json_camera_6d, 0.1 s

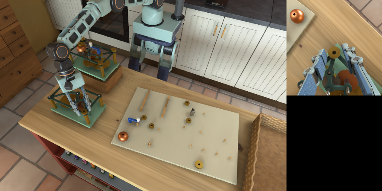R -276 61 900, 17 82 55, -84 42 -36, 38. Base. Camera 1703, 1 -63 -77
{"arm": {"position": [-0.276, 0.061, 0.900], "rotation": [0.519, 0.396, -0.757, -0.837, 0.417, -0.355], "gripper": 0.038}, "base": [0.000, 0.000, 0.000]}

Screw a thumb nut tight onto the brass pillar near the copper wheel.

{"arm": {"position": [-0.276, 0.061, 0.900], "rotation": [0.484, 0.413, -0.771, -0.860, 0.388, -0.332], "gripper": 0.015}, "base": [0.000, 0.000, 0.000]}
